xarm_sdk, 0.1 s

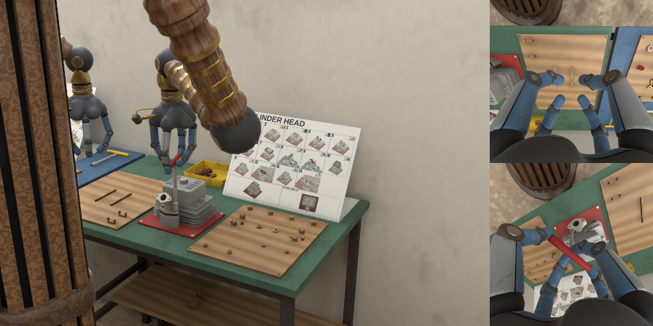R 417 204 213, -1 0 -100, 78 63 0, 103, tips 0 -61 178, 14 0 178, 0 62 178, -13 0 178. L 308 525 189, 0 0 -100, -91 42 0, 46, tips 0 33 179, 33 0 179, 0 -33 179, -33 0 179. Base. Camera -441 -1088 807, 61 70 -36, 75 -66 0
right.set_servo_cartesian([416.6, 204.5, 213.3, -179.7, -0.3, 129.1])
right.set_gripper_position(448)
right.move_thumb(0.0, -60.9, 177.8)
right.move_index(14.4, -0.3, 177.7)
right.move_middle(0.0, 61.6, 177.8)
right.move_ring(-12.9, 0.0, 178.0)
left.set_servo_cartesian([308.3, 524.6, 188.9, 179.9, -0.2, -114.6])
left.set_gripper_position(200)
left.move_thumb(0.0, 32.9, 178.8)
left.move_index(32.7, 0.2, 178.9)
left.move_middle(0.1, -32.7, 178.6)
left.move_ring(-32.7, -0.1, 179.0)
base.move(0.0, 0.0, 0.0)

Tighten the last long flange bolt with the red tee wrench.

right.set_servo_cartesian([416.4, 204.3, 213.5, -179.7, -0.3, 102.6])
right.set_gripper_position(384)
right.move_thumb(1.0, -31.0, 168.9)
right.move_index(-19.6, -0.3, 152.7)
right.move_middle(0.8, 20.4, 164.8)
right.move_ring(18.2, -0.2, 154.9)
left.set_servo_cartesian([308.5, 524.7, 189.0, 179.9, -0.2, -114.6])
left.set_gripper_position(201)
left.move_index(33.2, 0.1, 178.9)
left.move_middle(0.1, -33.0, 178.7)
left.move_ring(-33.1, -0.2, 179.1)
base.move(-0.1, -0.1, 0.0)
